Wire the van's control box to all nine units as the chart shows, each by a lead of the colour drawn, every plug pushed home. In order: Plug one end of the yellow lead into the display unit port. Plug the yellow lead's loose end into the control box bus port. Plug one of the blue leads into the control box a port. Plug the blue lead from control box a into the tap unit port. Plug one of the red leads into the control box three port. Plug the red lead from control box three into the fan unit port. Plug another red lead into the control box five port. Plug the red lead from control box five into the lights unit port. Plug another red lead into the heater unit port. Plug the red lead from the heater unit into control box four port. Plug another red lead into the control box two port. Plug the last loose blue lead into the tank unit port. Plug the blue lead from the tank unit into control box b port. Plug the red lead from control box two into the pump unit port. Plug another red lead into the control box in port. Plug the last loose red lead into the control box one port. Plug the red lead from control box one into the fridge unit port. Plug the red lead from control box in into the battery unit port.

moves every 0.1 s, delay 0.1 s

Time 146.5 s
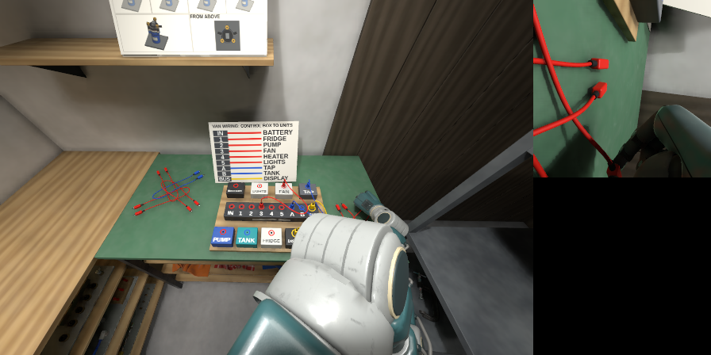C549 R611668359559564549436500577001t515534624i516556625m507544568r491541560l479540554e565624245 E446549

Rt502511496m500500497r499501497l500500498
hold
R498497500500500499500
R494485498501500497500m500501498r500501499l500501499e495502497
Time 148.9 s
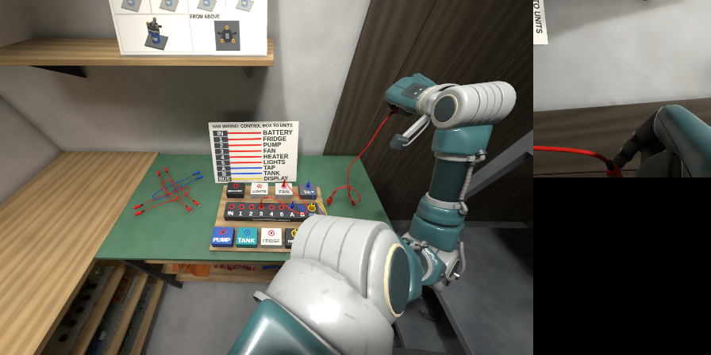C549 R593560372549565558446471579001t516534624i516556625m507545562r490543556l478542551e588605281 E446549

R521458529500498503500t502516494i502486494
R526468533499497503500t502519493i503483492
R525481535498496502500t502521492i503480491
R511508525497495501500t503523491i504478490
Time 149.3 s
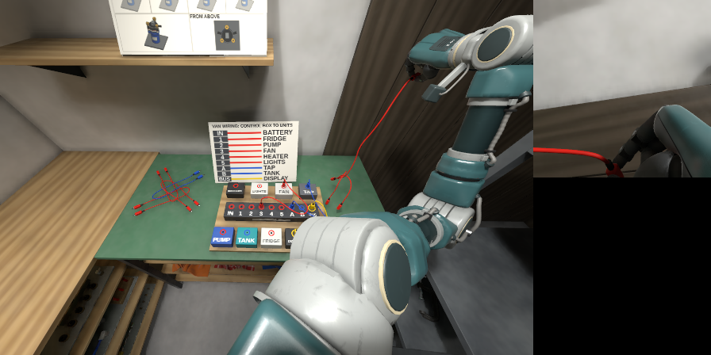C549 R603545386543569559445468577001t516535624i517556625m507545562r490543556l478542551e593589298 E446549

R493533511495495501500t504525489i502475487
R479544498493494500500i499475487
R471543490492493500500t508525489
R467542486490492500500i504476488
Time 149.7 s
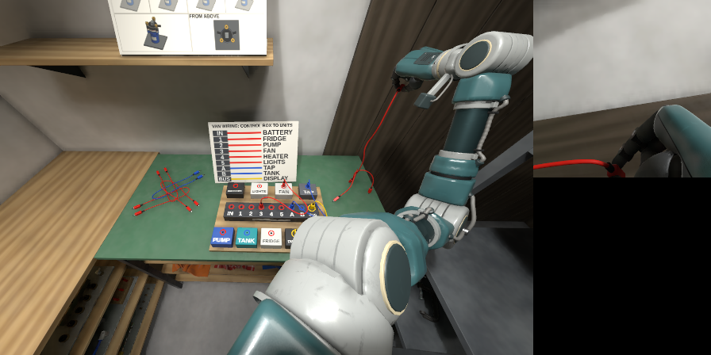C549 R599559389537574556438475575000t513536623i517556625m507545562r490543556l478542551e592590298 E446549

R464541485488492500500
R463539485487491500500
R462537485486491500500
R461535485484491500500
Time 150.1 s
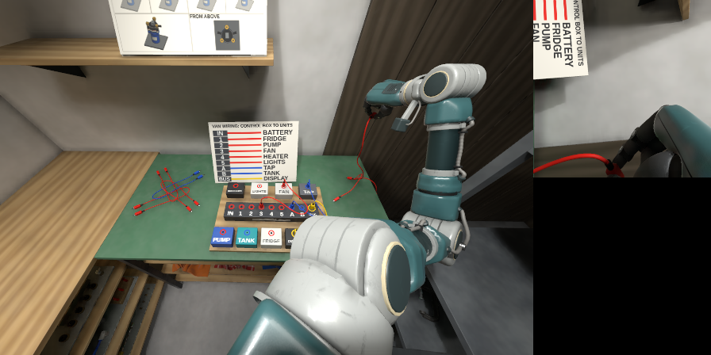C549 R584577383531583546429488570000t516535624i517556625m507545562r490543556l478542551e591597291 E446549

R461534485483491500500
R461533486483491500500e502495501
R461532486483491501500
R461530487482491502500
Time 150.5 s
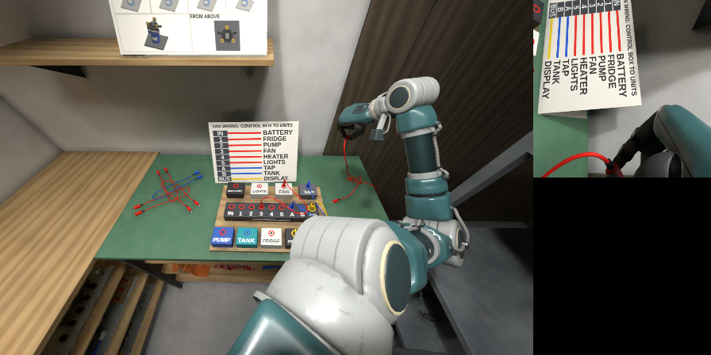C549 R567592376526592528421504561000t516535624i517556625m507545562r490543556l478542551e591597290 E446549

R461529488482491503500
R461528489483491503500
R462527490483492504500e500490514
R463526491483492504500e500488516
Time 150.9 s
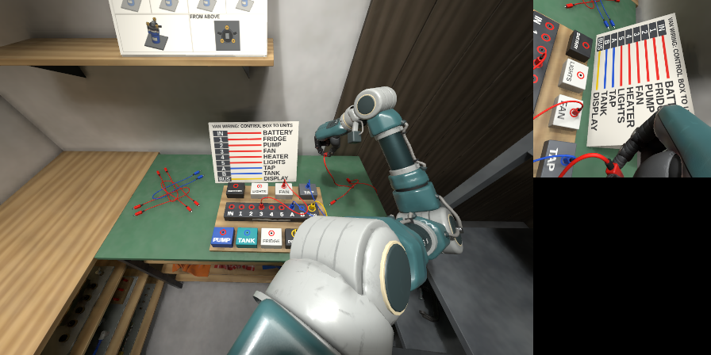C549 R550606370520598506413516546000t516535624i517556625m507545562r490543556l478542551e591595294 E446549

R464525491483492504500
R465525492483493505500
R466526492483493506500
R468527493483493506500
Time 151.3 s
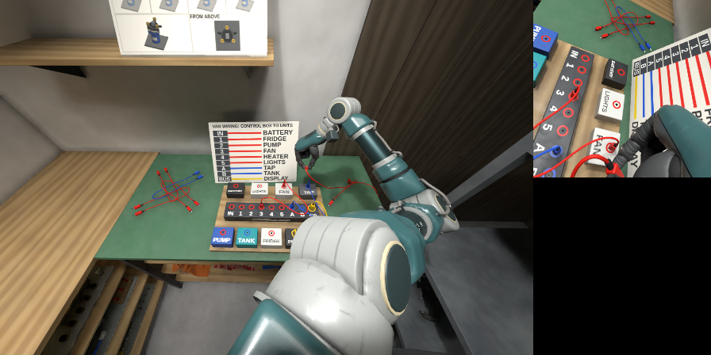C549 R535617365515597481407520531000t516535624i517556625m507545562r490543556l478542551e589591302 E446549

R471528493484492506500
R474530493484492506500
R477534493484493506500
R482537493484493507500
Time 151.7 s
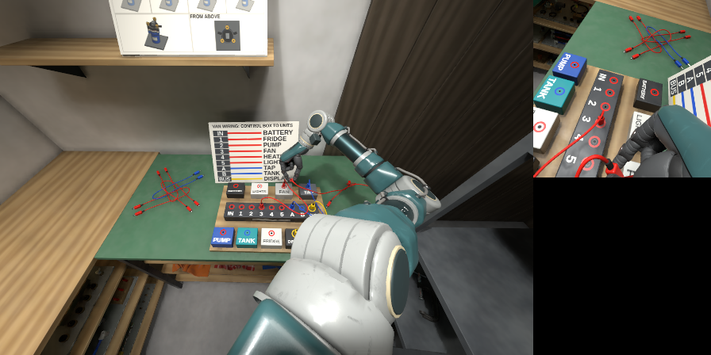C549 R523630362510590459403518515000t517535624i517556625m507545562r490543556l478542551e584591311 E446549

R486540491484492507500
R490541488485492508500
R492540486486492508500
R495532485489494506500t502525489
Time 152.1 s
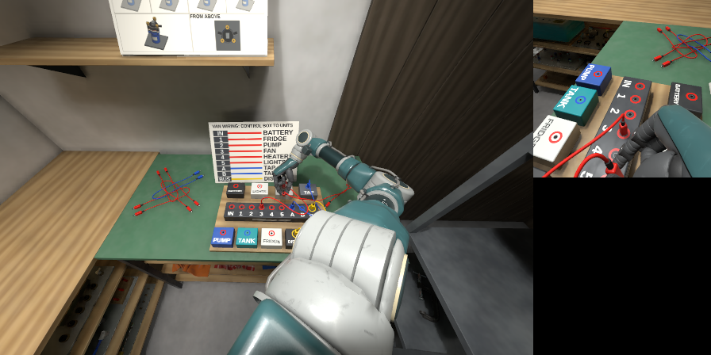C549 R517648357507579439400509500000t517535624i517556625m507545562r490543556l478542551e576594318 E446549

R496521488493496504500
R498510492496498502500
Rt501519493i503480492
Rt500511497i502488496r500501499
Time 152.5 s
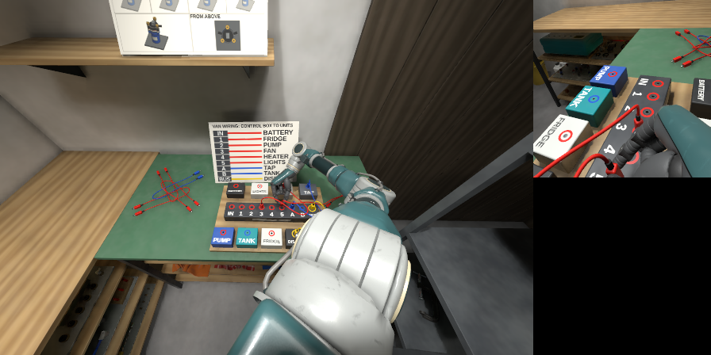C549 R515656353507572431400503493000t516535624i517556625m507545562r490543556l478542551e569600319 E446549

hold
Rt502512497i499487495r500501500
hold
R501500498
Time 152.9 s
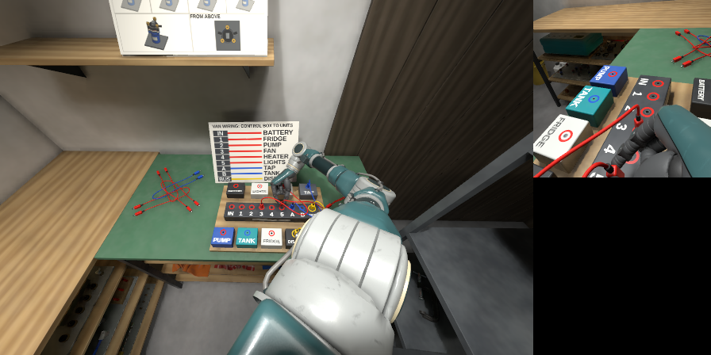C549 R515656353507573432400503494001t513535624i517556625m507545562r490543555l478542551e569600319 E446549

R502500498
hold
hold
hold
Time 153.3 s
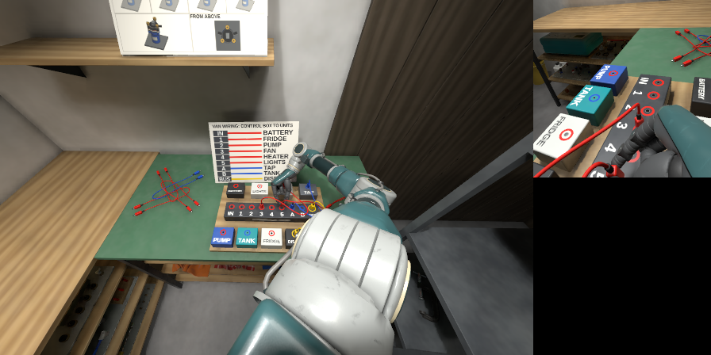C549 R516656353507573432400503494001t513535624i518556625m507545562r490544556l478542551e569600319 E446549

hold
hold
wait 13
R500500499497500496500
R499500499493500493500
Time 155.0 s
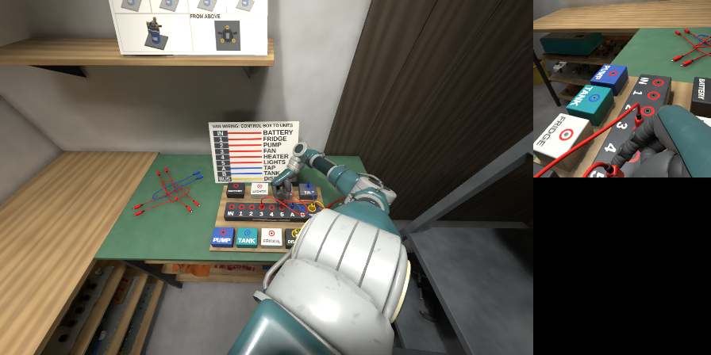C549 R516656353507573432400503494001t513535624i518556625m507545562r490544556l478542551e570600319 E446549

R499501500491500491500
R499502500491500491500
R499502500495500494500
R500503499
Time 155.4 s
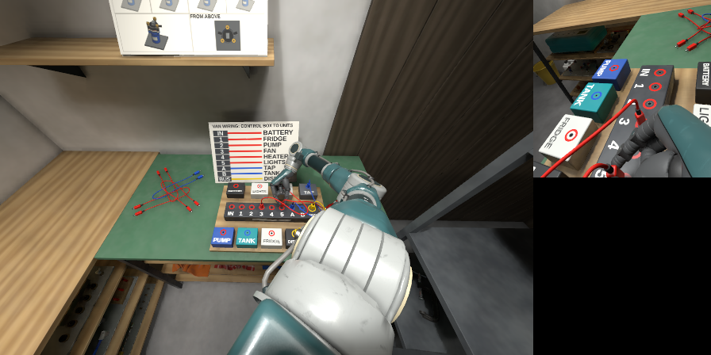C549 R516656353515562423401514492001t513535624i518556625m507545562r490544556l478542551e564601323 E446549

R501503498
R500503498
R500502498
hold
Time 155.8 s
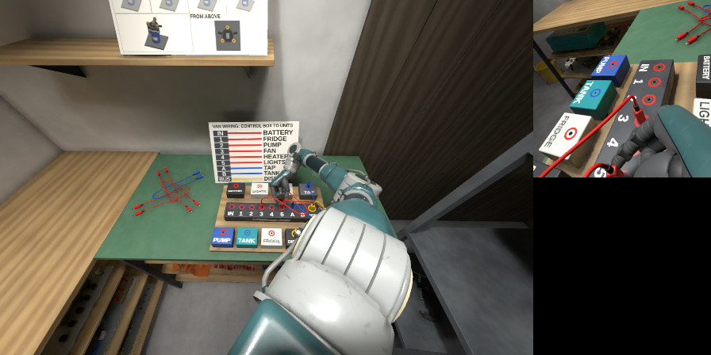C549 R516658353516561423402516492001t513534624i518556625m507545562r490544556l478542551e563601324 E446549

Rt503516494i501484494
Rt504519493i502481492m500500501
Rt504522492i503479491
Rt505525490i504476489
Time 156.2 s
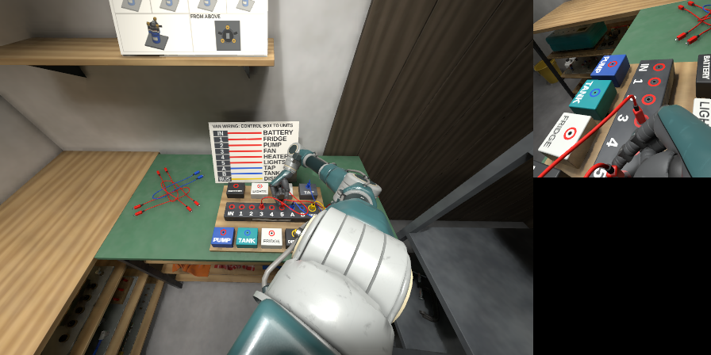C549 R516658353516561423402516492001t513534624i516555625m507545562r490544556l478542551e563601324 E446549

Rt505528488i504473487
R501502498499500501500i505474487
R501503498499500502500
R501504498t506527489
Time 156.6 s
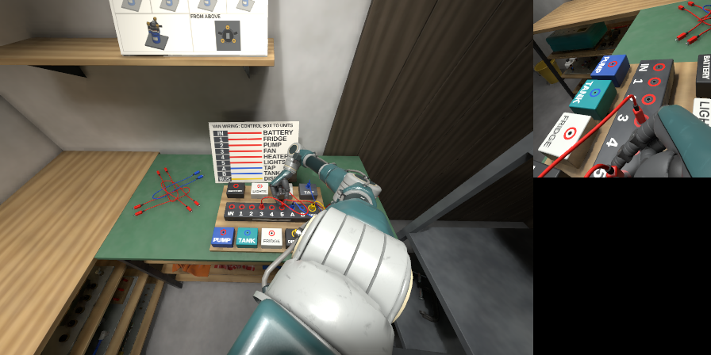C549 R516658353516561423402516492000t512535624i517555625m507545563r490544556l478542551e562601324 E446549

R501504498
R501505498
R501505498
R501506498
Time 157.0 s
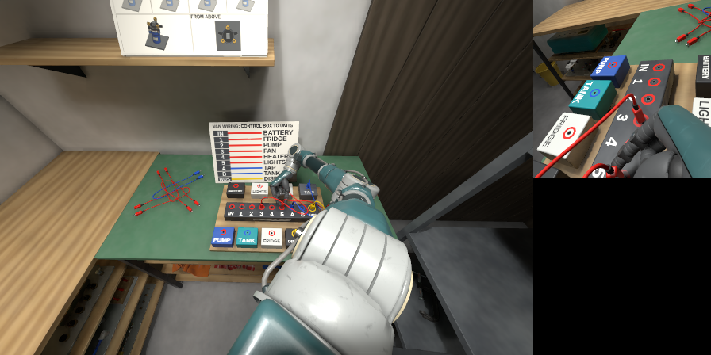C549 R516659353515561422401514492000t513534624i517554625m507545563r490544556l478542551e562602324 E446549

R501507497
R501507497
R501507497i504475488
hold
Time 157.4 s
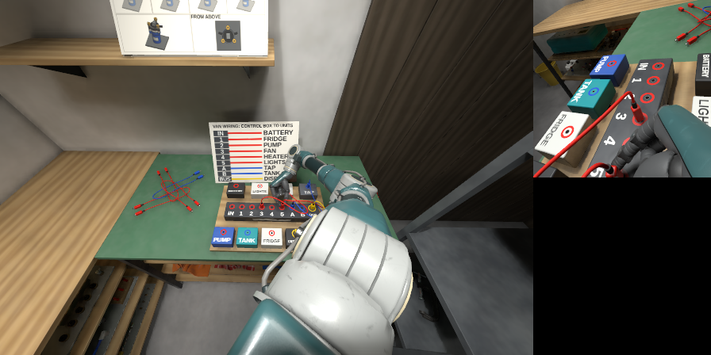C549 R516660354515561422401514492001t514534624i517554625m507545563r490544556l478542551e561602324 E446549

hold
R502504497t503527489i503476488
R502503497t503519493i502484493m500499502r499499502l500499501
Rt501504498i499499498m499499506r500498506l501498505
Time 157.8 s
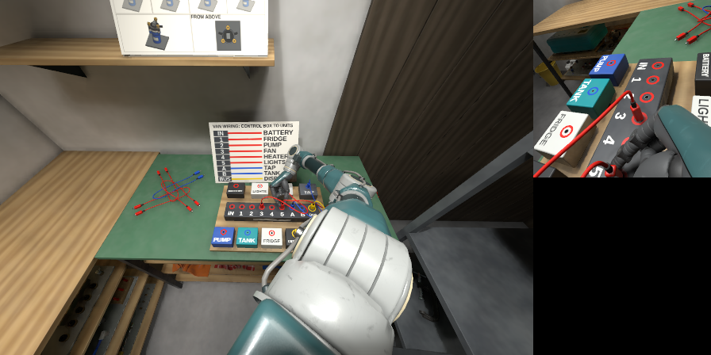C549 R516660354515561422401514492001t515534624i518555625m507545563r490544556l478542551e561603325 E446549

R502502497501500500500t500494500i497510500m499499510r500496507l500499506
R501497500504500500500t500492500i497512500m500500509r500498507l501498507
R500489505507500501500t500492500i498511500m500500505r500499505
R500479508512501501500t500496500i499505500m500500502r500500502e520483499
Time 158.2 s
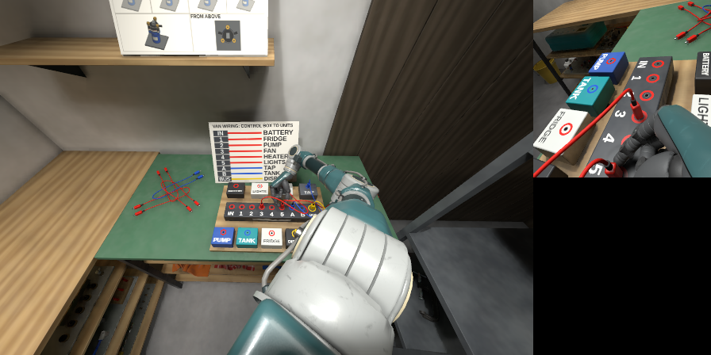C549 R516660354515563424401515492008t515530624i516562625m506544572r490540563l478540557e562602323 E446549

R502472508517501501500r500500501l500500501
R507463507519500502500t500501500i500499500r500500501
R511458506517500502500
R513459503512500501500
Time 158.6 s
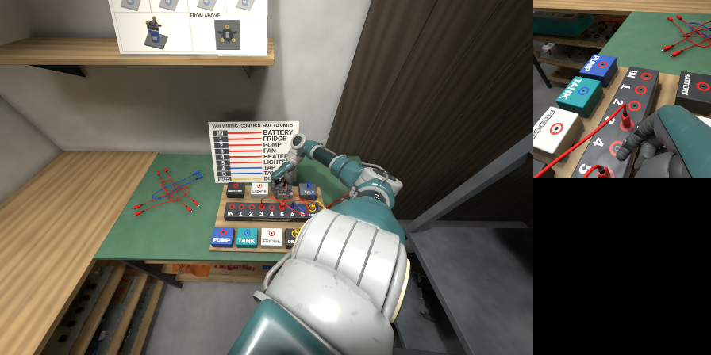C549 R517649358514579441401514496014t515526624i515567625m506544574r490540566l479539559e573593321 E446549

R514461500507500501500
R523465499507499500500
R534469499509499500500
R543476498511500500500
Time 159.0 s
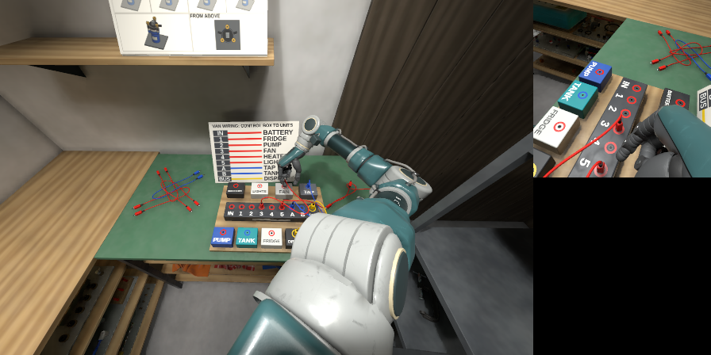C549 R525632360513588454401513498013t515527624i515567625m506544574r490540566l479539559e582588315 E446549

R547483498512500500500
R549489499512502501500
R550493500511505501500e513505471
R549496499511509501500
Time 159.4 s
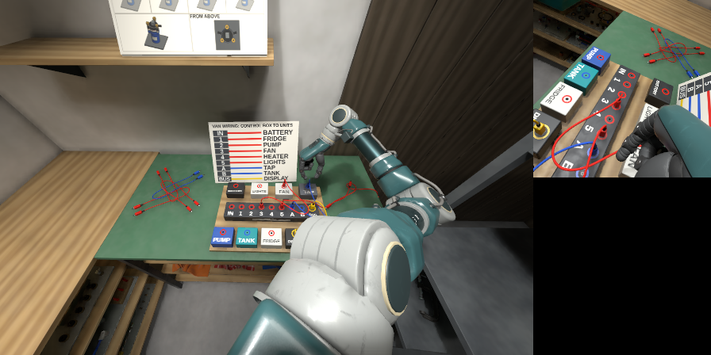C549 R544624361511595471401512502013t515527624i515567625m506544574r490540566l479539559e589591303 E446549

R547498499511512501500
R546500499512512501500
R546502500512512500500
R546503500512513499500
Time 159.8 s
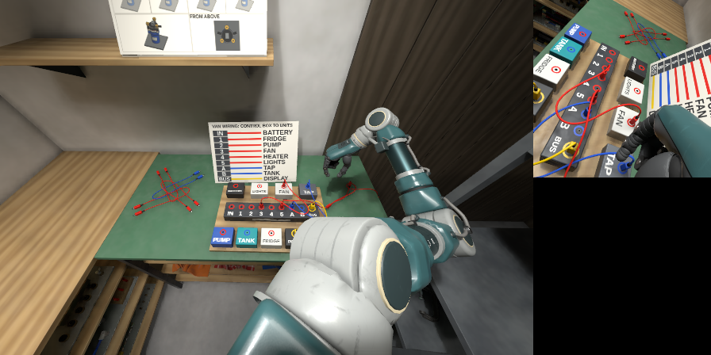C549 R565623362505599486402508520013t515527624i515567625m506544574r490540566l479539559e593595290 E446549

R546503500512513498500
R546504500511512498500
R546505501511512497500
R546506501512512496500
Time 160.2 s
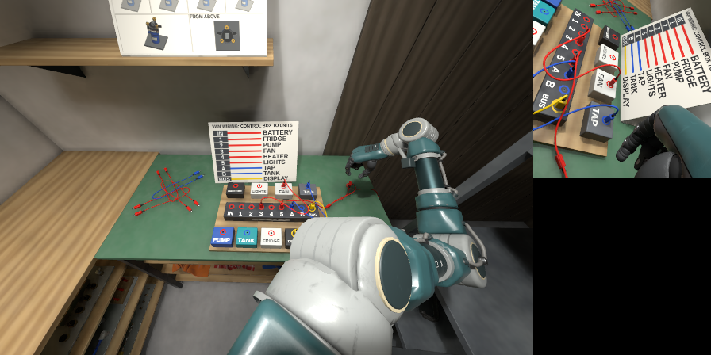C549 R586625363506600503408504539013t515527624i515567625m506544574r490540566l479539559e593598279 E446549

R545506501512512496500
R546506501510511496500
R544507501507509496500
R533505501504506498500
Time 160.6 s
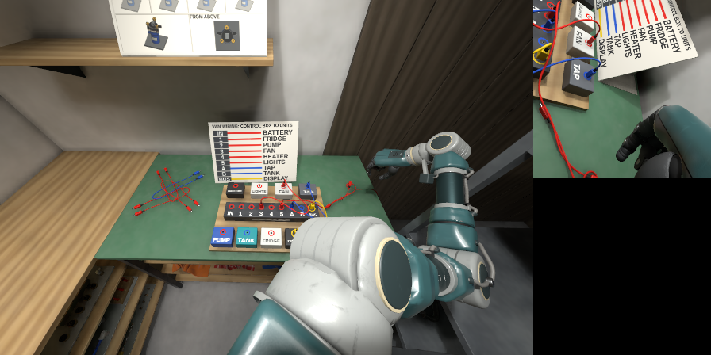C549 R608627364512598518417500556013t515527624i515567625m506544574r490540566l479539559e593600273 E446549

R520503501
R508501501
hold
hold
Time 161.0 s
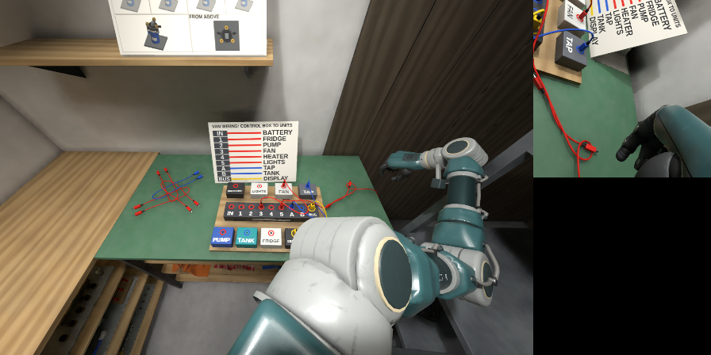C549 R618629365515597521420499560013t515527624i515567625m506544574r490540566l479539559e593599274 E446549

hold
hold
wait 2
R497499500
hold
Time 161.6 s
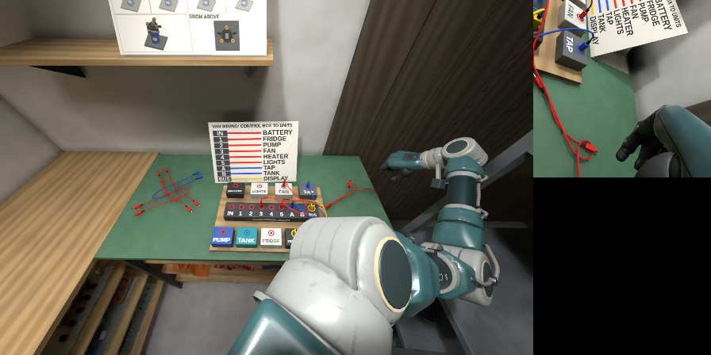C549 R618629365515597521420500560013t515527624i515567625m506544574r490540566l479539559e593599274 E446549

hold
hold
R501508507500503500500
R504516514500507500500
R505521517499513500500
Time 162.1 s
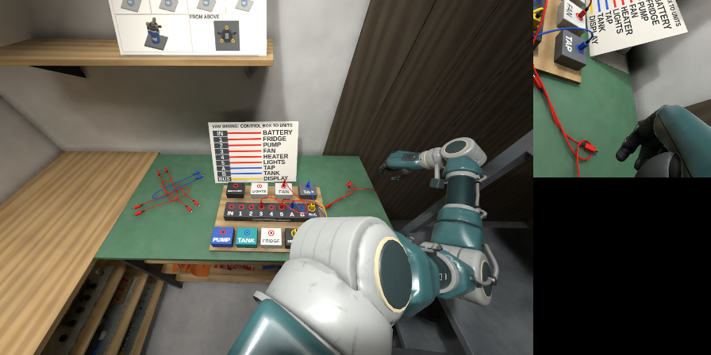C549 R619631366515597520421500561013t515527624i515567625m506544574r490540566l479539559e593599275 E446549

R504523517499517501500
R504525516499519501500
R504526515499519501500
R504526514500519501500
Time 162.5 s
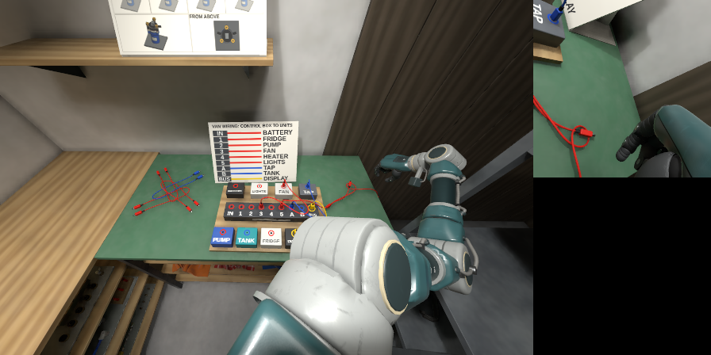C549 R621641373518597515437500578013t515527624i515567625m506544574r490540566l479539559e590602279 E446549

R504526514500520500500
R504527513499520501500
R503527513500519501500
R503527513500519501500
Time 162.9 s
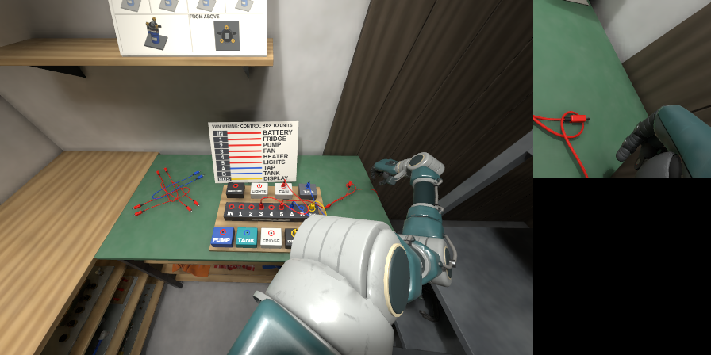C549 R624653379519598508463500593013t515527624i515567625m506544574r490540566l479539559e586606283 E446549

R503527512500519501500
R503529510500519501500
R502530509500518501500
R501526506500512500500
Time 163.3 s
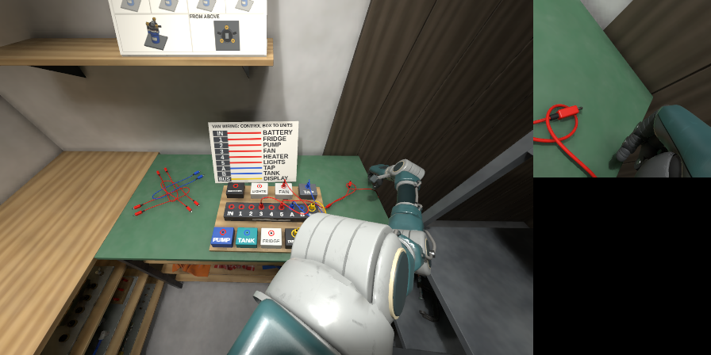C549 R626666384518598502490500600013t515527624i515567625m506544574r490540566l479539559e581610289 E446549

R500519503500506500500
R499510500
hold
hold
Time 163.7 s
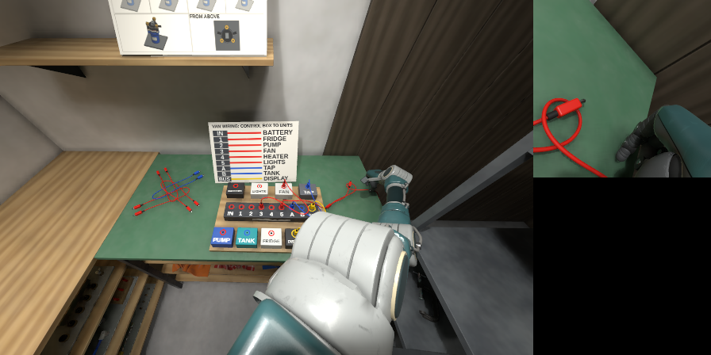C549 R627675386517599499502500600013t515527624i515567625m506544574r490540566l479539559e578611293 E446549

hold
hold
hold
hold
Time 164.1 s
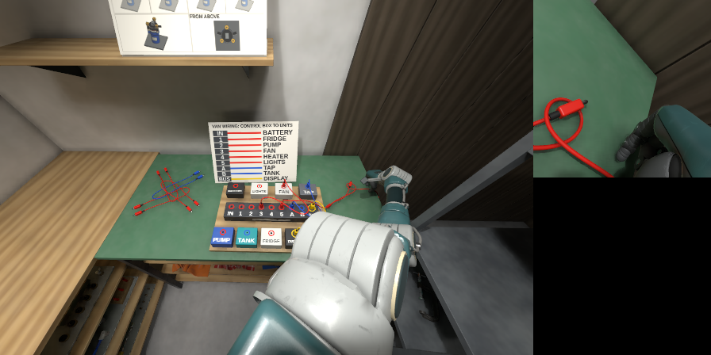C549 R627675386517599500502500600013t515527624i515567625m506544574r490540566l479539559e578611293 E446549

hold
R498501498
R498503497
R498504498
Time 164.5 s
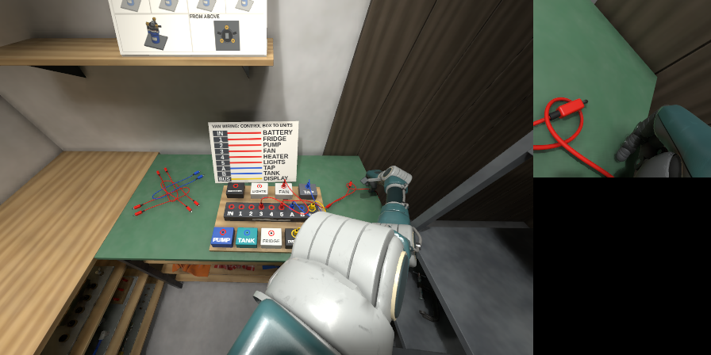C549 R627675386517599499502500600013t515527624i515567625m506544574r490540566l479539559e578612293 E446549

R499503499
R499499499
Rt501506499i501494499m500500499r500500499l500500499
Rt501512497i502489497m500500497r500500497l501500497
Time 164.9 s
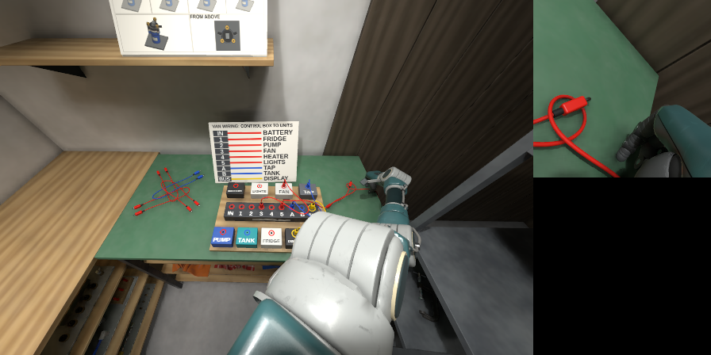C549 R627676386517599500502500600013t515527624i515567625m506544574r490540566l479539559e578612293 E446549

R498499499t501514496i502486496
Rt501511497i501490497m500500497r500500497
Rm500500497r500500497l501500498
Rt499487504i498513504m500500502r500500502l500500502
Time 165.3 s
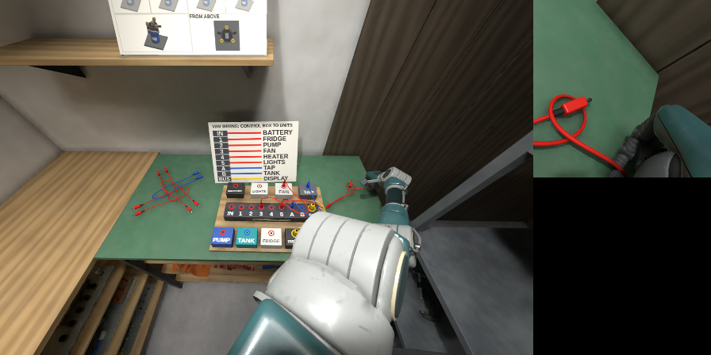C549 R627676385517599500502500600000t516540621i517554622m506544571r490540563l479539557e578612293 E446549

Rm500500502r500500502l500500502
hold
Rm500500502r500500502l500500502
Rt500502500i500499500
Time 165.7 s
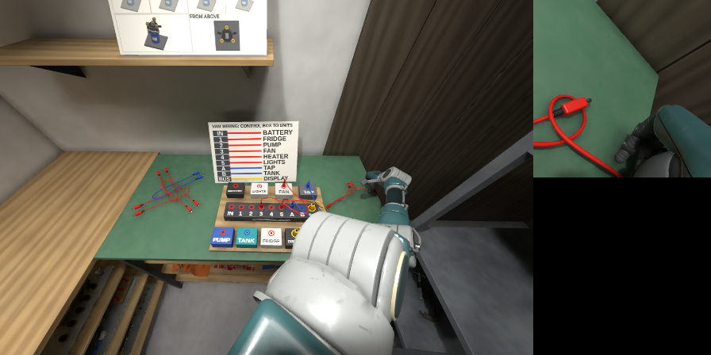C549 R627676385517599500502500600011t515529624i516565625m506544572r490540564l479539558e578612293 E446549

R499497498i500498500
R499495497t500507499i500496499r500501500
Rt501511497i501491497m500500498r500501498l500500498
Rt500499500i500499500m500500501r500501500l501500500
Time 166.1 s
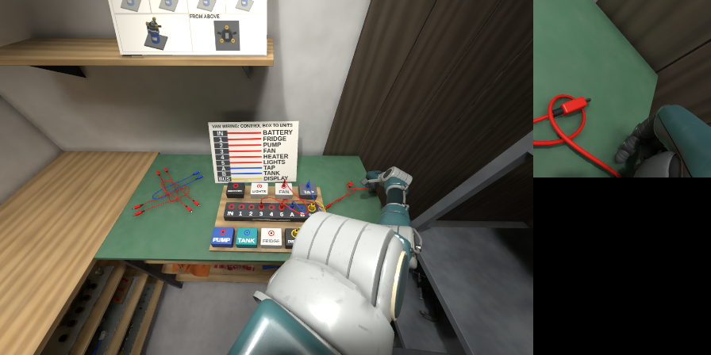C549 R627675385517599499502500600008t515531624i516564625m506543574r490540566l479539560e578612292 E446549

Ri499502501m500500501r500500501l500500501
Rl500500501
hold
hold
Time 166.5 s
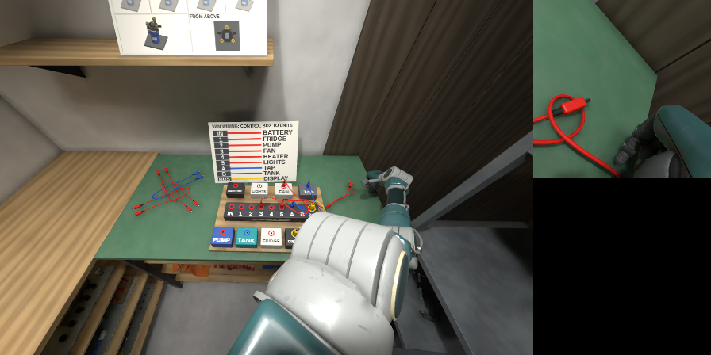C549 R627675385517599499502500600007t515531624i515563625m506543574r490540566l479539560e578612292 E446549

Rt500506500i501495500
R498498500t500505500
Rt500505500i501495500
Rt500505500i500495500
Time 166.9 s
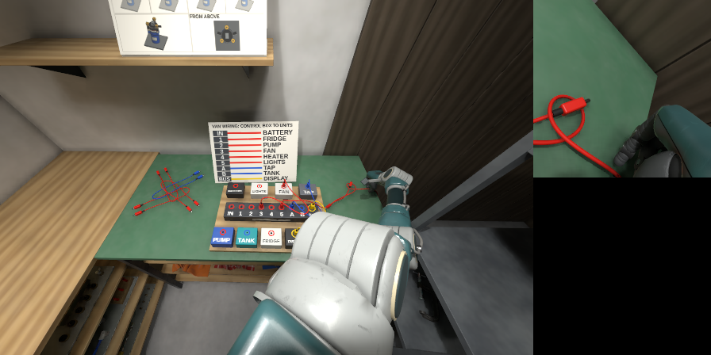C549 R627675385517599500502500600003t515534624i516559625m506543574r490540566l479539560e578612292 E446549

Ri500495500
Rt500505500i501495500
Rt500505500i501495500
Rt500505500i501495499
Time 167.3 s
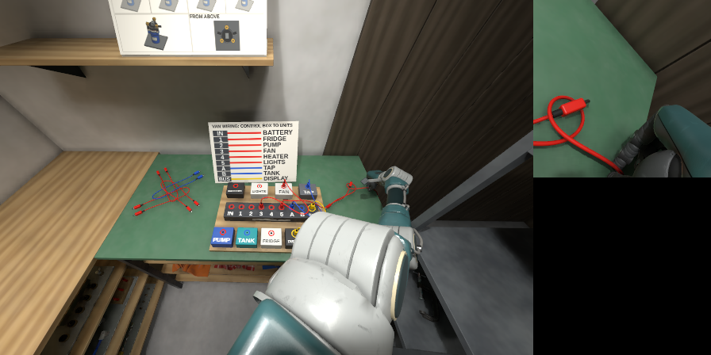C549 R627675385517599500502500600000t515539625i516554626m506543574r490540566l479539560e578612292 E446549

Rt500507500i501494499
Rt500507499
Rt500505498i500495498
Rt501515495i502486495m500500498r500500498l500500498
